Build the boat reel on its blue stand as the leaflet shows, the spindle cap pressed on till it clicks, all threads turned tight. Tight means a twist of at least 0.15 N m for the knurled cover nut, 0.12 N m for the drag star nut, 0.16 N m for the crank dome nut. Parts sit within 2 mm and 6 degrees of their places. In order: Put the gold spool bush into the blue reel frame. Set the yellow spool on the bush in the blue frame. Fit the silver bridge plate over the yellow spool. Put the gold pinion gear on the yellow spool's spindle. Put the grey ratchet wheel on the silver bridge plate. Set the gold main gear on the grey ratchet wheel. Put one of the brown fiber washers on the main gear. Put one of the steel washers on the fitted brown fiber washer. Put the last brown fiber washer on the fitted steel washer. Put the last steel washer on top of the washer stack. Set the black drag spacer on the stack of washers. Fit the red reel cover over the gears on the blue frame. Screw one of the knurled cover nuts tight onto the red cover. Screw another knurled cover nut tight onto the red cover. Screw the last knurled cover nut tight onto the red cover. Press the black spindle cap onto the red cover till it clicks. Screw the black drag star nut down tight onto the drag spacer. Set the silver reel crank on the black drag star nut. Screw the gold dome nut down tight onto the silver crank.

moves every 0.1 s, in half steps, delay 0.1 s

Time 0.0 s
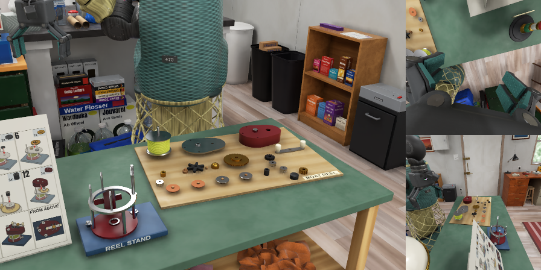C525 R394573523500600499401500510112e339486626

hold
R504500494500490500500
R505498482501476502500
R510498464503456501500
R515498448503434501500e506530446
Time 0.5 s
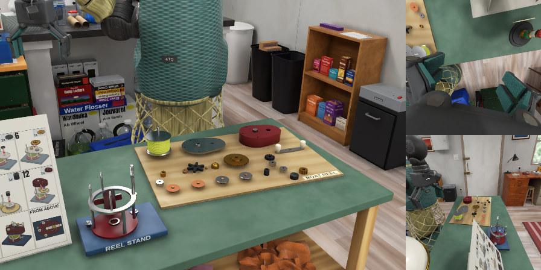C525 R395573521499600500400499498112e339487625

R516498439503422501500e508536437
R517498437503418501500e512536437
R517496439504416500500e517536437
R519498438504416500500e521534437
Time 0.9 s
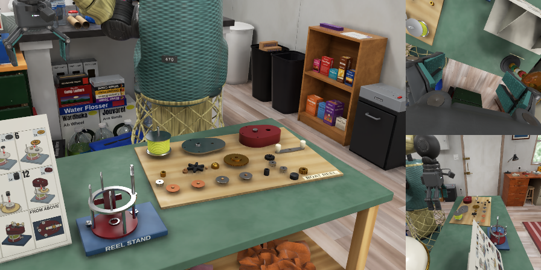C525 R398572508498600502418500443112e341494612

R519498438504418500500e524534438
R517498439504418500500e525534441
R517496437504418498500e528534442
R518496436504416498500e531534443
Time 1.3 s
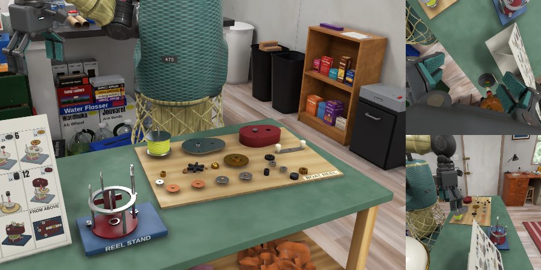C525 R402572494496600505466503406112e346501599

R519498438505416497500e535534443
R517498439505418497500e538534444
R517500437505418497500e542534445
R517502437505416497500e545536445
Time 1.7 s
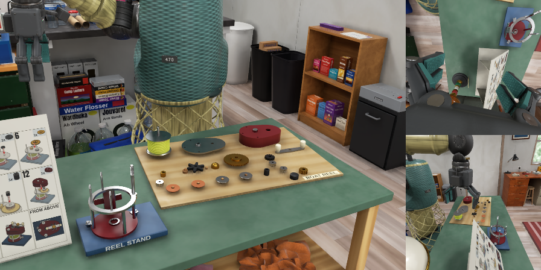C525 R405571481495600507527508404112e354509586

R519504438507416497500e549536446
R519506438507418497500e552538447
R517512439507418497500e556538449
R518518440508418494500e558542450
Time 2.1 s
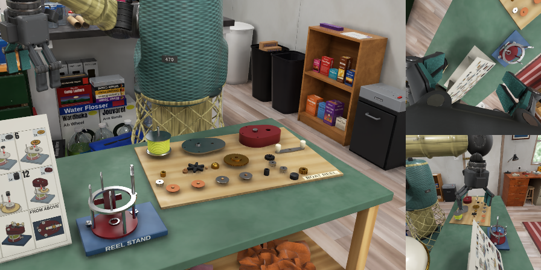C525 R409573466492599510583512445112e367519571

R516526446508418494500e554544455
R514538454508418494500e547542460
R509538467507430497500e533536471
R505532482505450497500e516526486
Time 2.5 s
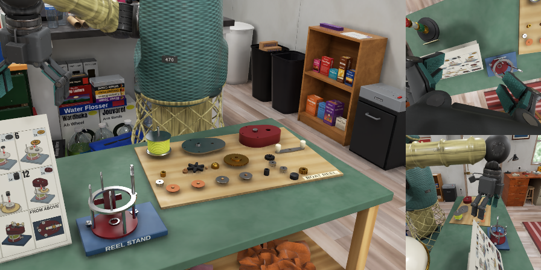C525 R412580456491599512600509501112e378528562

R502520495502472499500e502514495
R500508500500488500500
R501500502
hold
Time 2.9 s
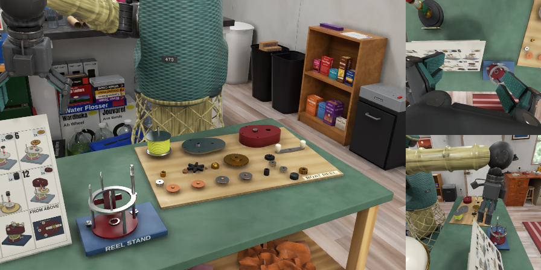C525 R412582455490599512599509514112e378530561

hold
hold
B500500502
B500500513
B500500529
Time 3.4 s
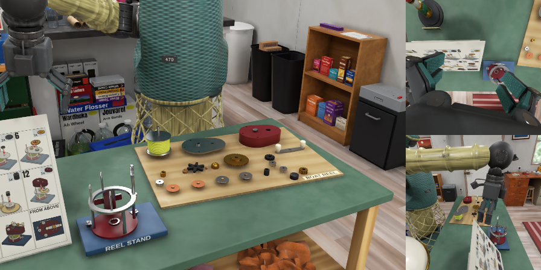C525 R413582455490599512599509514112e380530560

R508500498500500500500 B500500541
B500500540
B500500527
hold
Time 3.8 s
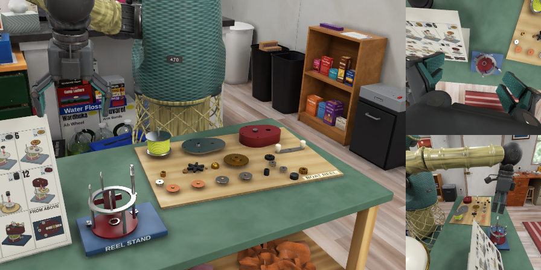C525 R437583449489599511597508524112e392530552

R492498502
hold
hold
hold
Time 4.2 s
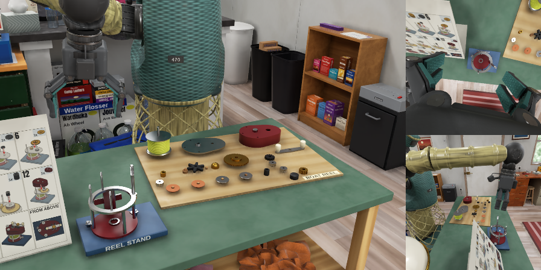C525 R441582449489599511596508526112e394530550

hold
hold
R505506511498508501497
R513516523496520502489
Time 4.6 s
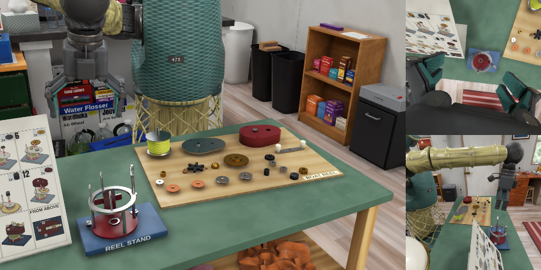C525 R441582449489599511596508526112e394530550

R521528541495538503500
R528540555492556502488
R533552570490568502500e448488520
R539558579490576502487e452488520
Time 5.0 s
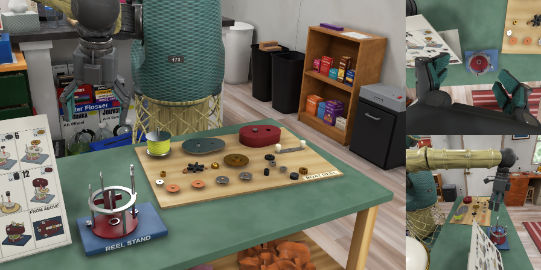C525 R445588456490599509599511499093e387527553

R540560580492578502500e461484521
R540558580492580502487e469482519
R540558580492580502500e477482517
R542560580491580500488e485480516
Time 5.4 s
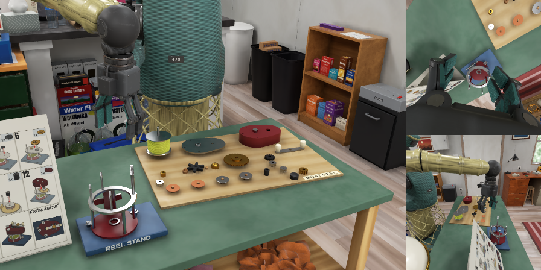C525 R455603475492600506578510438069e378523559

R540562580493580499500e491478513
R540560580495580498487e499476512
R539562579495580498500e506478508
R540566574495580498488e516480506
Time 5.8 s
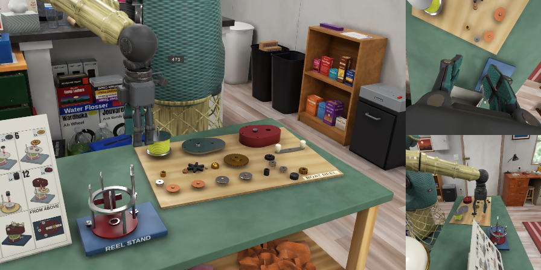C525 R462614490495600504537505407049e377519561

R536570571495578498500e523480502
R533576566495578498490e530484497
R527576553496574497500e534490493
R520572537498564496496e535496490
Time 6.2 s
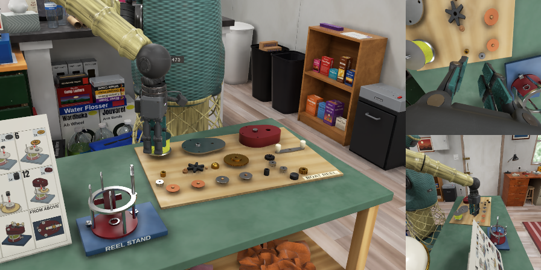C525 R471632507498600501473500404029e384514561

R510554522499546498500e527502492
R504534509499530498500e514504493
R502516504499514498500
hold
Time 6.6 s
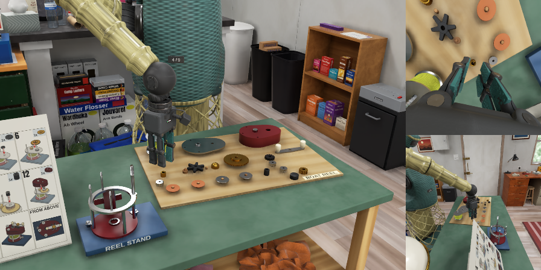C525 R473642511500600500445500417026e388514559

R500500500500500500500
hold
R500500500
R503510501
R504520500
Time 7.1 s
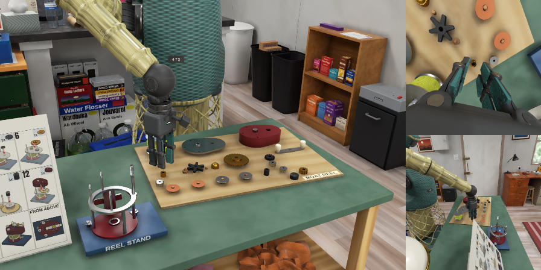C525 R473643511500600500444500417026e388514559

R504532498
R502538499
R503532501
R503518501e501514493
